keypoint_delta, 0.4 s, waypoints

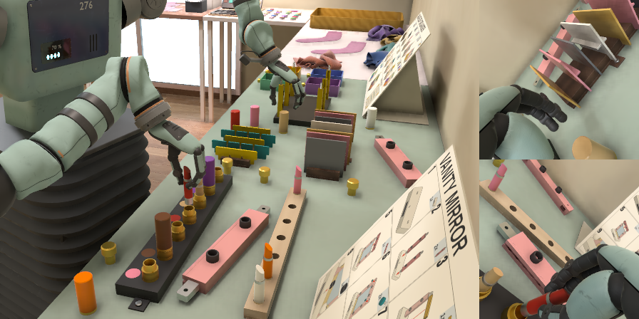R -88 405 752, 0 100 0, 92 0 -39, 8, tips 13 29 104, 20 51 105, 5 47 106. L 131 427 1246, 0 100 0, -92 0 39, 49, tips 13 -8 104, 20 -70 105, 5 -70 105. Base. Camera 513, 1 43 90, 100 -1 0

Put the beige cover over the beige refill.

R500507500506500498492500504t501510496i499494498m499495497 L498533501513499494489499505t500494500i500506500m500506500 B500500500
